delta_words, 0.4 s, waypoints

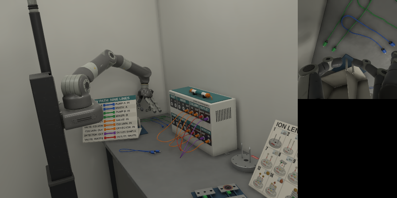R -97 590 1976, -11 98 -15, 76 -1 -65, 26, tips 0 -26 158, 30 124 157, 0 24 160, -30 125 157. Base. Camera 689, -3 25 97, 99 11 0

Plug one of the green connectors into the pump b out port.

R left 21 down 25 away 25 tipnear 1 cw 15 tipright 2 open 1t500500500i500499501m500500500r500499500 B500500500
